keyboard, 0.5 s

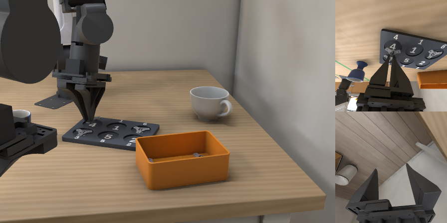R -209 236 350, 2 100 0, 46 -1 89, 75. L -155 331 819, -7 96 -28, 97 0 -26, 8. Camera 363, 1 36 93, 100 -2 0

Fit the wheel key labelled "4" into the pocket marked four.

L> a1 f3 w2 x5
